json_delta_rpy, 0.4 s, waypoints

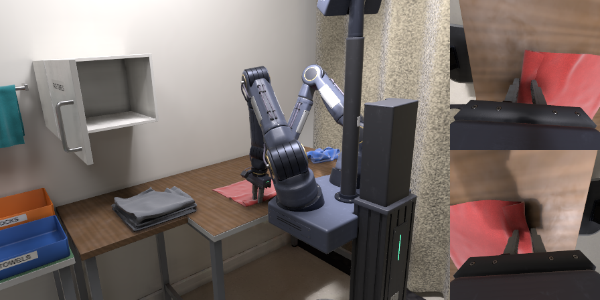R 383 -87 21, 12 0 -99, -99 -2 -12, 25. L 379 72 22, 12 1 -99, 99 1 12, 25. Base. Camera -707 957 665, 80 -53 -28, -57 -82 -6

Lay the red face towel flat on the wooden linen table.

{"right": {"position": {"x": 0.5, "y": 0.0, "z": -4.9}}, "left": {"position": {"x": 1.0, "y": 0.4, "z": -4.9}, "rotation": {"roll": 0.0, "pitch": -0.1, "yaw": 0.0}}, "base": {"forward": -0.1, "left": 0.1, "turn_left": 0.0}}
